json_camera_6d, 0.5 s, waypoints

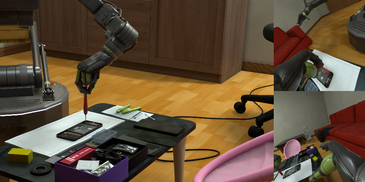R -567 -84 1221, 84 45 30, 31 6 -95, 96, tips 15 -12 123, 21 106 124, 4 106 125, -13 107 122, -28 104 102. L -164 -3 1421, -14 94 31, 90 -1 43, 0, tips 13 -41 124, 25 -56 126, 6 -54 125, -11 -43 56, -22 -42 51. Camera 796, 2 -96 -28
{"right": {"position": [-0.567, -0.084, 1.221], "rotation": [0.442, -0.892, 0.093, 0.312, 0.056, -0.948], "gripper": 0.096, "thumb": [0.015, -0.012, 0.123], "index": [0.021, 0.106, 0.124], "middle": [0.004, 0.106, 0.125], "ring": [-0.013, 0.107, 0.122], "little": [-0.028, 0.104, 0.102]}, "left": {"position": [-0.164, -0.003, 1.421], "rotation": [-0.403, -0.345, 0.848, 0.904, -0.007, 0.427], "gripper": 0.000, "thumb": [0.013, -0.041, 0.124], "index": [0.025, -0.056, 0.126], "middle": [0.006, -0.054, 0.125], "ring": [-0.011, -0.043, 0.056], "little": [-0.022, -0.042, 0.051]}}

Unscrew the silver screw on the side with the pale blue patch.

{"right": {"position": [-0.567, -0.084, 1.221], "rotation": [0.442, -0.892, 0.094, 0.312, 0.055, -0.948], "gripper": 0.096, "thumb": [0.015, -0.012, 0.123], "index": [0.021, 0.106, 0.124], "middle": [0.004, 0.106, 0.125], "ring": [-0.013, 0.107, 0.122], "little": [-0.028, 0.104, 0.102]}, "left": {"position": [-0.164, -0.002, 1.425], "rotation": [-0.807, -0.259, 0.531, 0.573, -0.130, 0.809], "gripper": 0.000, "thumb": [0.017, -0.051, 0.121], "index": [0.022, -0.048, 0.123], "middle": [0.006, -0.050, 0.123], "ring": [-0.011, -0.044, 0.056], "little": [-0.022, -0.042, 0.051]}}
